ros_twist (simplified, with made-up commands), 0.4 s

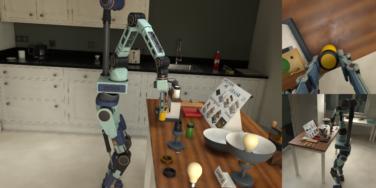R 326 -403 115, 9 -2 -100, -19 -98 0, 38. Base. Camera 124 -1819 624, 4 96 -29, 100 -3 6

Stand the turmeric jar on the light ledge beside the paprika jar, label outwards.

twist: {linear: {x: 0.014, y: 0.113, z: 0.190}, angular: {x: 0.00, y: 0.00, z: 0.55}}
gripper: {position: 0.030}
cmd_vel: {linear: {x: 0.000, y: 0.000}, angular: {z: 0.000}}
